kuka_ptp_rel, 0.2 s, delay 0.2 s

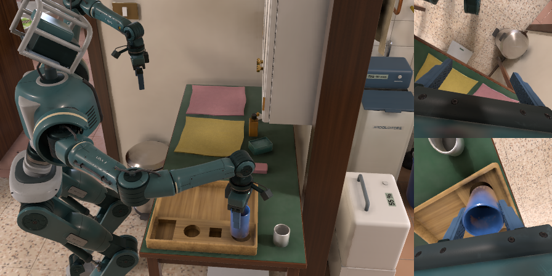R joints 87 58 -85 63 -93 92 -140, 531 -476 107, 0 -1 -100, -57 -82 1, 59. L joints -19 127 34 127 -56 77 -129, 331 253 229, 0 0 -100, 0 100 0, 110. Torso joints 280. Base. Camera 210 -1403 1116, 19 79 -59, 97 -25 -2

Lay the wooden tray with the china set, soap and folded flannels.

R: PTP_REL {A1 -0.37, A2 -0.87, A3 0.08, A4 -1.99, A5 0.48, A6 -0.10, A7 -0.58}
R: GRIP(48.6)
